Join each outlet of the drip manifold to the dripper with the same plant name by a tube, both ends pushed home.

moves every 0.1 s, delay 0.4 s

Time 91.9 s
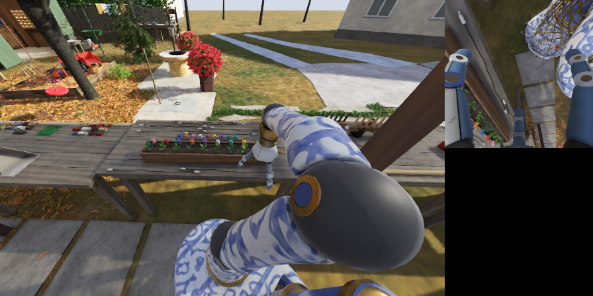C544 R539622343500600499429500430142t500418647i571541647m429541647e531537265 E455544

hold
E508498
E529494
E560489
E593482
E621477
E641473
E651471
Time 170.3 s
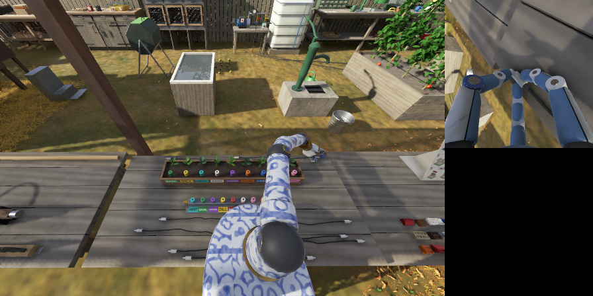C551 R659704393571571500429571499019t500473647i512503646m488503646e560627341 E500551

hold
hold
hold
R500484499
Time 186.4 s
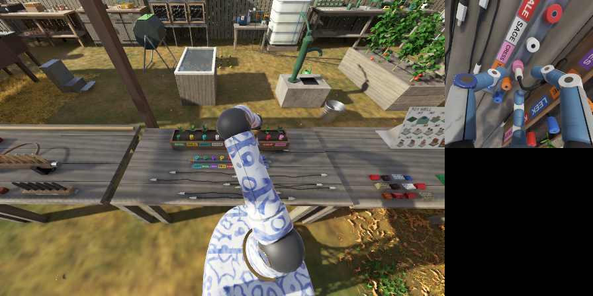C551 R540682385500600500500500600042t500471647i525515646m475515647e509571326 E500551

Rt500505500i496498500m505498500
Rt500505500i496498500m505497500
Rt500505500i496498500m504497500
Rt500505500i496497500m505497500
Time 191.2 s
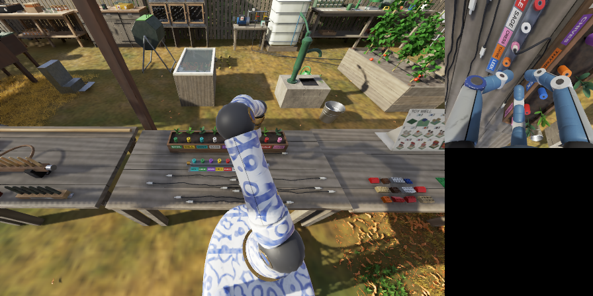C551 R540662384500600500500500600021t500482647i516509646m484509647e509562319 E500551

B541468499
B540469499
B538471499
B535474499
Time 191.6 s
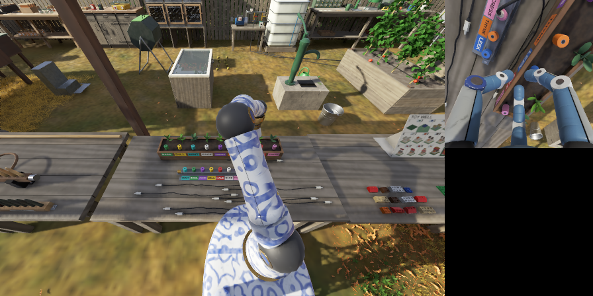C551 R540663384500600500500500600021t500482647i516509646m484509647e508562317 E500551

B530477500
B524481500
B518486500
B511492499
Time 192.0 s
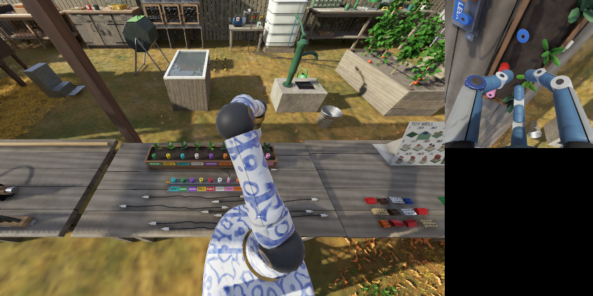C551 R540663384500600500500500600021t500482647i516509646m484509647e509562319 E500551

hold
hold
R500484499
R502471499499501501500
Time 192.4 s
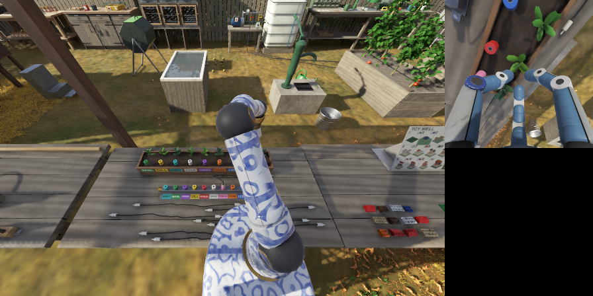C551 R540663384500600500500500600021t500482647i516509646m484509647e509562318 E500551

R511469495496508504500
R520476491492516507500
R526487489489521510500
R528495488488522511500
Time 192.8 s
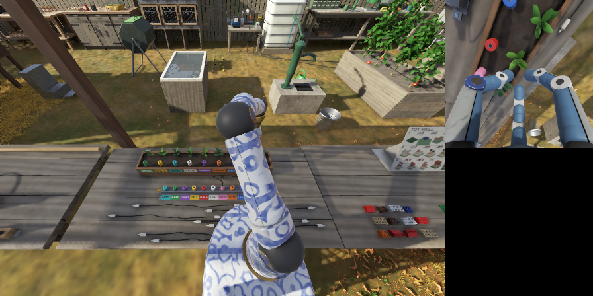C551 R541658384500600500501500600021t500482647i516509646m484509647e510561318 E500551

R529499487488523511500
R530500486488523511500e529514519
R531501486489523512500e531515518
R531501486489523512500
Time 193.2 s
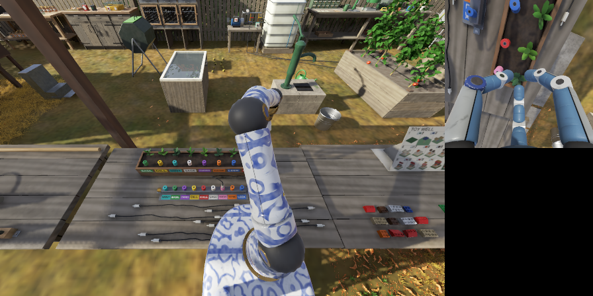C551 R549650380487599489524514596021t500482647i516509646m484509647e517558319 E500551

R531501485488522511500
R531502484488522511500
R531503484489523511500
R531507484489523511500
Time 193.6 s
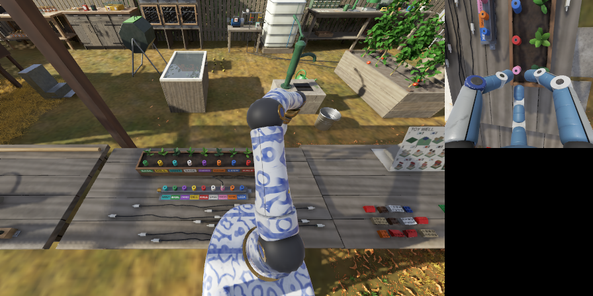C551 R561649374466592481550535579021t500482647i516509646m484509647e530564327 E500551

R532521485489522510500
R531535485489521510500e545529505
R529545485490519510500
R527551486492518509500e545537500
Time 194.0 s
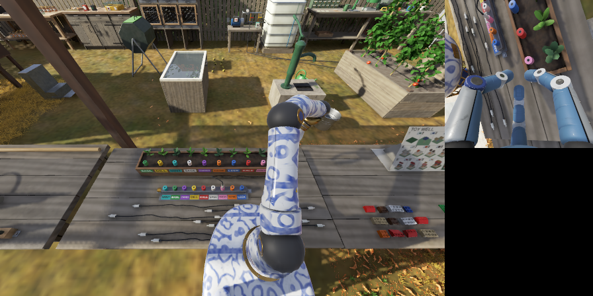C551 R572650368447583481564554555021t500482647i516509646m484509647e546570332 E500551

R521554488493516507500e541536497
R516553489494514505500
R505542493496508503500
R496529498
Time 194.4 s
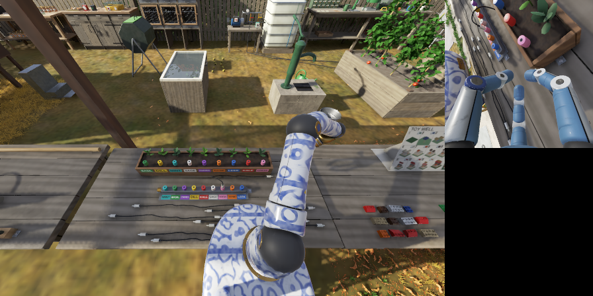C551 R584663361430570487567571523021t500482647i516509646m484509647e565582334 E500551

R495515500
R498505500
hold
hold
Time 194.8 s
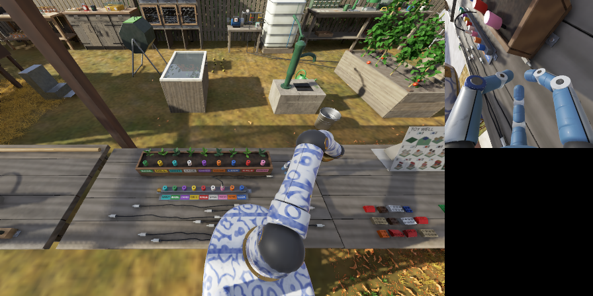C551 R590686357422562495562578503021t500482647i516509646m484509647e578598333 E500551

hold
hold
R501499501
hold
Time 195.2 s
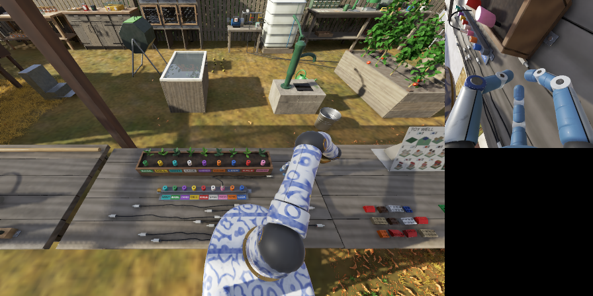C551 R589688357422563495563578504021t500482647i516509646m484509647e579600333 E500551

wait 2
R493506498500502500500
R485513497500504500500
R479518497500505500500
R476521496500505500500
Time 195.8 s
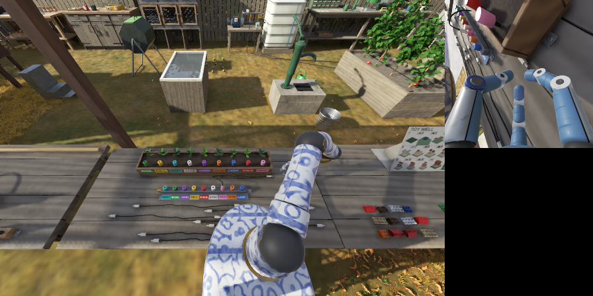C551 R590688358422563495563578504021t500482647i516509646m484509647e579600333 E500551

R478522496500504500500
R482520498500503499500e491505505
R488517499500502499500e492508505
R493513500
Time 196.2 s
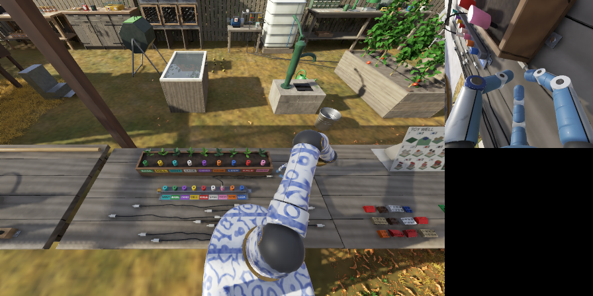C551 R584693357422563499563578501021t500482647i516509646m484509647e576600335 E500551

R495510499i500500501
R495509499
Ri501505504
Ri501505504
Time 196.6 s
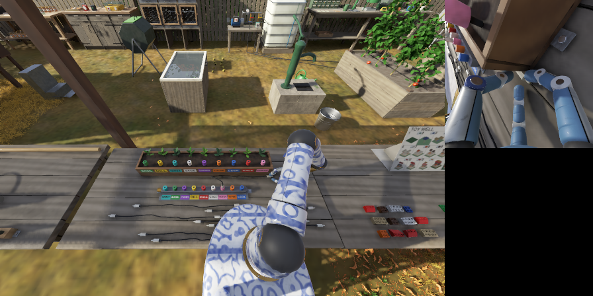C551 R577701356423563503563578498020t500482647i515509646m484509647e573601337 E500551

Ri502506504m498506502
Ri503507504m498507502
Rm498508502
R497503499i504508505
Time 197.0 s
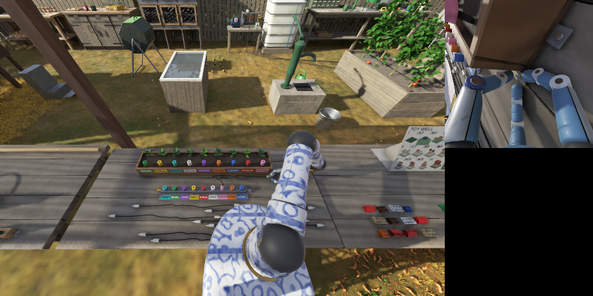C551 R576703356423563504563577498016t500482647i514506644m486504645e573603337 E500551

R500503499i504509505m498509503
R501503499m498510503
Ri505510504m498510503
Rm498511503
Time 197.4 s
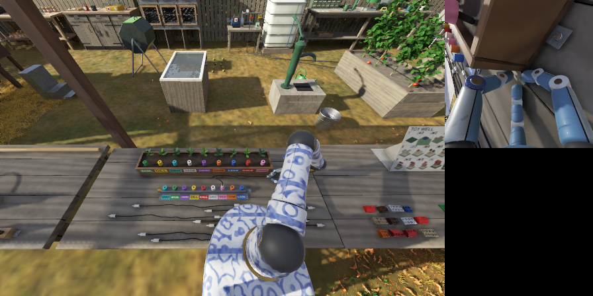C551 R577703356423563504563577498017t500482647i514506645m485505645e573603337 E500551

Ri505511504m497511503
Ri490496498m511496498
Ri480490487m520491488
hold
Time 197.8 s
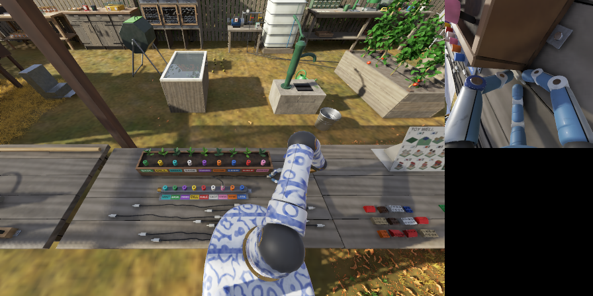C551 R577703356422563504563578498017t500482647i514506646m485506646e574603337 E500551

Ri485495490m514495491
R500499500i486499493m514499493
Ri486500493
hold
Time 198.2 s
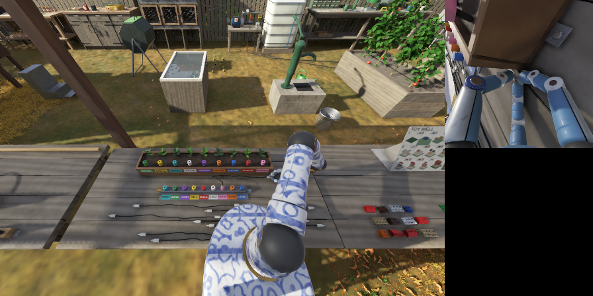C551 R577704356422563503563578498008t500482647i509501644m492502644e574604336 E500551

hold
hold
hold
R504499499
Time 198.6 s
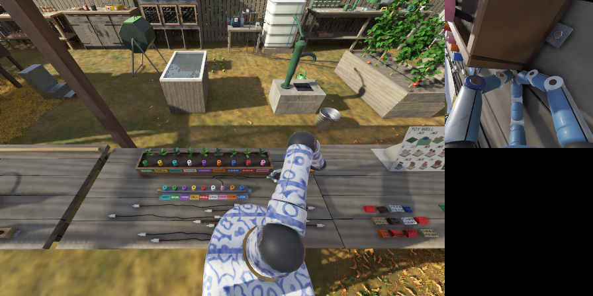C551 R577704356422563503563578498008t500481647i508501643m492501643e574604337 E500551

R508498497
R511498496
R514498495
R522498491
R529498487
R533499485
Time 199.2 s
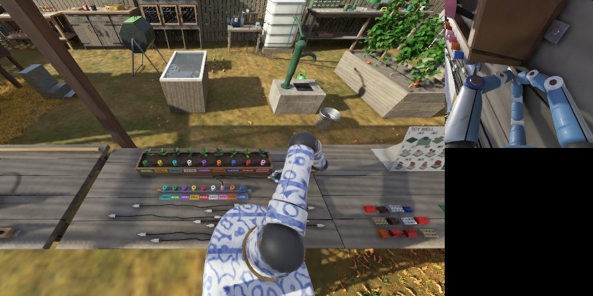C551 R579703355423563503563578498008t500481647i508501643m492501643e575604336 E500551

R533500484
R534499484e521514488
R534499484
R530501486
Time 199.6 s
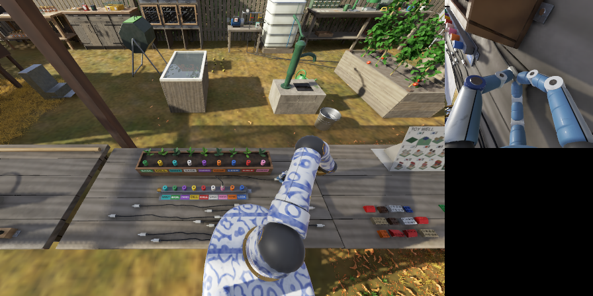C551 R590702351422563503563578498008t500481647i508501643m492501643e581606333 E500551

R525503488
R517504492
R510503495
R505501498
